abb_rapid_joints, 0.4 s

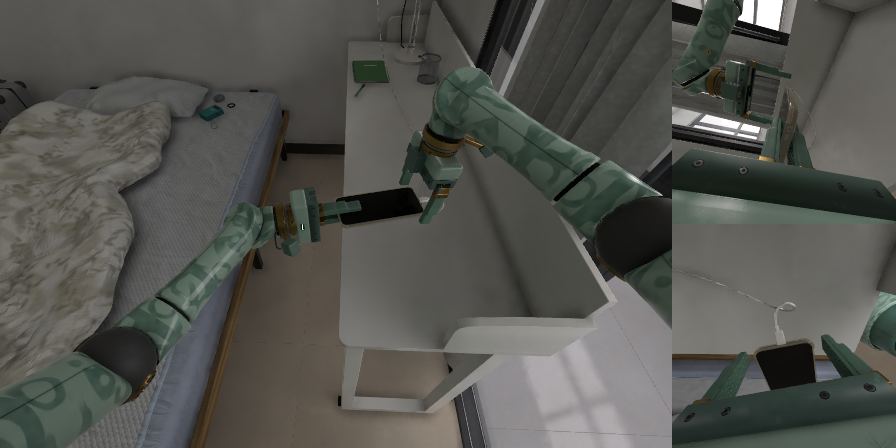R joints 75 19 -61 63 107 -116 -28, 593 -139 926, -2 14 -99, -97 -25 -1, 100. L joints 39 11 -32 64 134 -64 13, 566 -17 915, 23 -97 1, 0 -1 -100, 10. Torso joints 327. Camera 148 3 1360, 65 3 -76, 4 -100 0
T_ROB_R: MoveAbsJ [75.3,19.1,-61.4,63.4,107.4,-115.8,-28.3], vmax, fine, tool0;
T_ROB_R: g_MoveTo 100.0;
T_ROB_L: MoveAbsJ [38.6,10.5,-31.6,63.6,133.8,-63.7,13.2], vmax, fine, tool0;
T_ROB_L: g_MoveTo 10.2;
Set_torso [327.3];

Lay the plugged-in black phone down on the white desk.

T_ROB_R: MoveAbsJ [73.7,16.2,-59.5,63.9,109.7,-112.6,-27.4], vmax, fine, tool0;
T_ROB_L: MoveAbsJ [38.6,10.4,-31.4,63.6,134.1,-63.8,13.0], vmax, fine, tool0;
T_ROB_L: g_MoveTo 0.3;
